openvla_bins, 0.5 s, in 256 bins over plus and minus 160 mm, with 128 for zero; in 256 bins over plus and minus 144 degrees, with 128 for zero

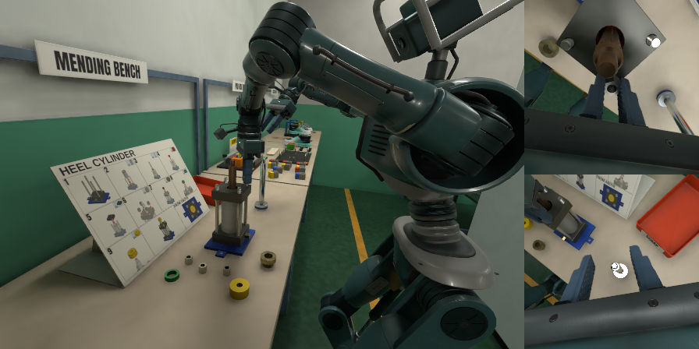R 15 -168 921, -58 81 -9, -52 -28 81, 46. L -45 11 743, -5 96 28, -27 -29 92, 17. Base. Camera 430, 5 -95 -30

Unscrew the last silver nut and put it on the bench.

128 128 128 128 128 128 106 128 118 124 128 128 128 0 128 128 128
